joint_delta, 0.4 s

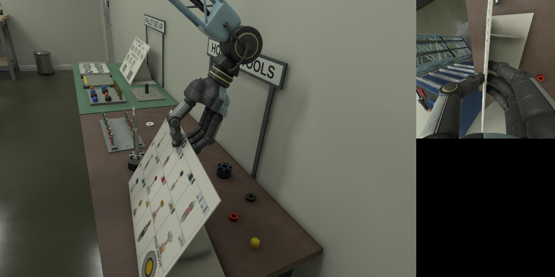R joints 38 45 -11 82 5 81 -7, 509 -467 251, -35 31 -88, 64 -61 -47, 0, tips 0 -12 175, 30 10 177, 0 9 177, -30 9 177. Torso joints 572. Camera 15 -759 580, 80 36 -48, 45 -89 9

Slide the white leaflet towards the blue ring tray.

R507501497498497501491500t500512494i500493497m500493497r500493497
